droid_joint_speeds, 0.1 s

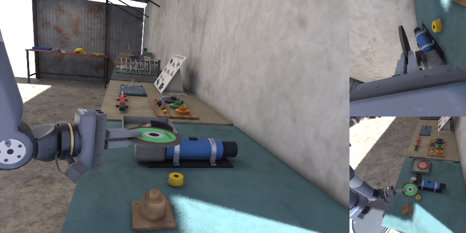R joints -20 42 127 -11 -74 91, 496 200 127, 86 50 -7, -5 -5 -100, 6. Torso joints 491. Camera 532 -298 320, 9 96 -27, 99 -6 10

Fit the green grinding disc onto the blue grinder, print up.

[-0.64, 0.17, -0.29, 0.44, -0.01, -0.04, 1.00, 0.000]
